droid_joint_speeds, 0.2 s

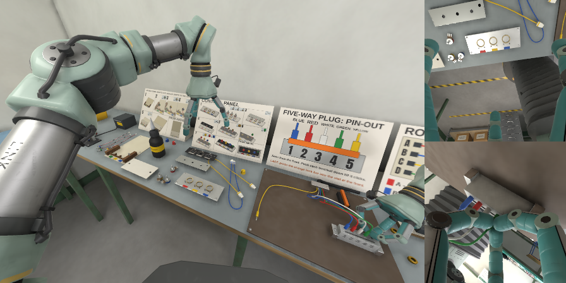R joints 96 71 -115 71 -81 120 -96, 378 -431 46, -33 67 -66, -71 -64 -29, 3, tips 0 -11 133, 5 3 131, -9 7 133. L joints 122 9 -108 54 -101 124 -91, 577 81 295, 0 0 -100, 0 -100 0, 142, tips 0 82 147, 71 -41 147, -71 -41 147. Torso joints 267. Base. Camera 115 6 515, 84 8 -54, 9 -100 0

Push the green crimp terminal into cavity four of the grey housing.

[-0.03, -0.02, 0.00, -0.03, 0.01, -0.01, -0.02, 1.00, 0.000, 0.000, 0.000, 0.000, 0.000, 0.000, 0.000, 0.000, 0.000, 0.00, -0.01, -0.01, -0.02, 0.00, 0.00, -0.01, 0.00, 0.000, 0.000, 0.000, 0.000, 0.000, 0.000, 0.000, 0.000, 0.000, 0.000, 0.000, 0.000, 0.00]
